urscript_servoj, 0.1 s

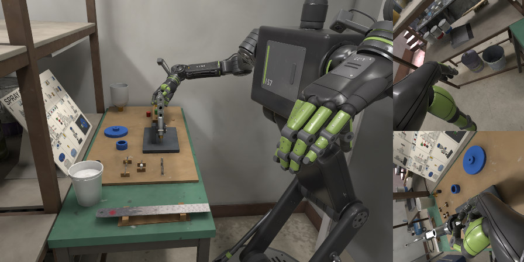R joints 131 124 -136 91 -47 67 -140, 316 -454 173, 27 96 -1, 67 -20 -71, 6, tips 18 31 108, 18 61 109, 6 45 69, -10 42 62, -22 40 56. L joints 53 111 -30 130 98 -67 30, 332 385 352, 0 0 -100, -100 0 0, 96, tips 15 12 123, 21 -106 124, 4 -106 125, -13 -107 122, -28 -104 102. Torso joints 453. Base. Camera 637 653 534, -37 -84 -40, -92 39 4
servoj([2.2882, 2.1638, -2.3661, 1.5849, -0.8130, 1.1733, -2.4421]) # right
rq_move(238) # right
set_thumb([0.018, 0.031, 0.108]) # right
set_index([0.018, 0.061, 0.109]) # right
set_middle([0.006, 0.045, 0.069]) # right
set_ring([-0.010, 0.042, 0.062]) # right
set_little([-0.022, 0.040, 0.056]) # right
servoj([0.9292, 1.9400, -0.5319, 2.2687, 1.7118, -1.1742, 0.5210]) # left
rq_move(0) # left
set_thumb([0.015, 0.012, 0.123]) # left
set_index([0.021, -0.106, 0.124]) # left
set_middle([0.004, -0.106, 0.125]) # left
set_ring([-0.013, -0.107, 0.122]) # left
set_little([-0.028, -0.104, 0.102]) # left
set_torso([0.453])
set_base([0.000, 0.000, 0.0000])

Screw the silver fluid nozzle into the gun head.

servoj([2.2890, 2.1618, -2.3669, 1.5839, -0.8124, 1.1732, -2.4414]) # right
rq_move(244) # right
set_thumb([0.020, 0.030, 0.107]) # right
set_index([0.018, 0.062, 0.108]) # right
set_little([-0.021, 0.041, 0.055]) # right
set_base([0.000, 0.000, 0.0001])
